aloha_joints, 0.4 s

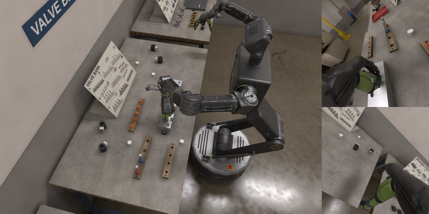R joints 107 105 -77 118 -89 83 -167, 335 -472 218, -1 0 -100, 100 0 -1, 96, tips 15 -12 123, 23 106 124, 6 106 125, -10 40 66, -21 39 60. L joints 110 31 -123 96 98 -103 167, 453 254 71, 0 0 -100, 34 -94 0, 19, tips 15 -29 124, 24 -61 125, 6 -64 125, -10 -43 56, -22 -42 51. Torso joints 351. Base. Camera 281 1034 1212, 15 -59 -80, -97 -24 -1
[1.917, 0.544, -2.138, 1.671, 1.702, -1.803, 2.917, 0.19, 0.015, -0.029, 0.124, 0.024, -0.061, 0.125, 0.006, -0.064, 0.125, -0.010, -0.043, 0.056, -0.022, -0.042, 0.051, 1.870, 1.835, -1.346, 2.056, -1.547, 1.441, -2.915, 1.00, 0.015, -0.012, 0.123, 0.023, 0.106, 0.124, 0.006, 0.106, 0.125, -0.010, 0.040, 0.066, -0.021, 0.039, 0.060, 0.351, 0.000, 0.000, 0.000]

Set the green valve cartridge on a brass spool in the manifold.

[2.001, 0.648, -2.194, 1.971, 1.357, -1.637, 2.509, 0.04, 0.014, -0.050, 0.117, 0.022, -0.054, 0.123, 0.006, -0.051, 0.119, -0.010, -0.043, 0.056, -0.021, -0.042, 0.051, 1.871, 1.834, -1.345, 2.057, -1.547, 1.442, -2.914, 1.00, 0.015, -0.012, 0.123, 0.023, 0.106, 0.124, 0.005, 0.106, 0.125, -0.010, 0.040, 0.066, -0.021, 0.039, 0.060, 0.351, 0.000, 0.000, 0.000]
